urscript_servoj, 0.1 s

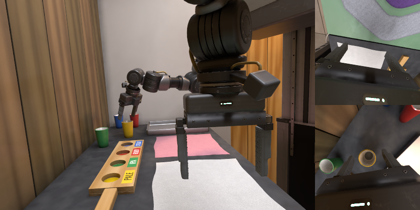R joints 6 21 1 96 32 -90 29, 474 -512 109, 20 -36 -91, -88 -48 0, 81. L joints 73 24 -103 90 -70 -15 40, 491 182 124, 0 0 -100, 90 -44 0, 110. Torso joints 931. Base. Camera 691 404 266, -39 -91 -12, -92 40 -7
servoj([0.1012, 0.3694, 0.0120, 1.6826, 0.5532, -1.5734, 0.5036]) # right
rq_move(67) # right
servoj([1.2817, 0.4164, -1.7941, 1.5790, -1.2291, -0.2686, 0.6920]) # left
rq_move(0) # left
set_torso([0.931])
set_base([0.000, 0.000, 0.0000])

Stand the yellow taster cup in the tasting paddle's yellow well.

servoj([0.1160, 0.3066, 0.0789, 1.5815, 0.5198, -1.4698, 0.4612]) # right
servoj([1.2824, 0.4162, -1.7939, 1.5772, -1.2291, -0.2675, 0.6906]) # left
set_base([0.000, 0.000, 0.0006])
